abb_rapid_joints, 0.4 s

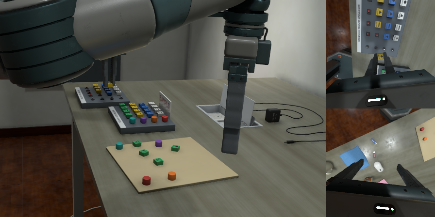R joints 104 44 -87 80 -82 104 -126, 673 -340 283, 0 0 -100, 29 96 0, 128. L joints 73 94 -77 101 91 -86 -53, 415 658 98, 0 -1 -100, 87 49 -1, 22. Torso joints 611. Base. Camera 491 -1001 534, 9 95 -31, 100 -7 5
T_ROB_R: MoveAbsJ [104.1,44.0,-87.4,80.0,-81.9,103.7,-126.2], vmax, fine, tool0;
T_ROB_R: g_MoveTo 128.0;
T_ROB_L: MoveAbsJ [72.8,93.8,-76.7,101.0,90.9,-85.8,-53.2], vmax, fine, tool0;
T_ROB_L: g_MoveTo 21.5;
Set_torso [610.9];
Set_base [0.0,0.0,0.0];

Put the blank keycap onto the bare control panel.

T_ROB_R: MoveAbsJ [104.1,43.9,-87.4,79.9,-81.9,103.7,-126.2], vmax, fine, tool0;
T_ROB_L: MoveAbsJ [75.1,98.2,-84.2,95.1,91.1,-81.1,-78.6], vmax, fine, tool0;
T_ROB_L: g_MoveTo 0.4;
